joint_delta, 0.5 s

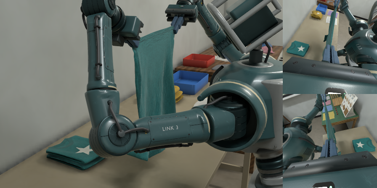R joints 103 55 -51 104 -39 82 -19, 337 -127 515, -2 84 -54, 100 2 -1, 3. L joints 88 55 -28 101 136 -96 -16, 335 189 514, 1 -85 -53, -100 -1 0, 3. Torso joints 356. Base. Camera -121 1067 676, 42 -86 -30, -90 -44 0

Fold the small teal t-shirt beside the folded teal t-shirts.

R504496501493500504501498 L508495498493499496504499 T486 B500500500
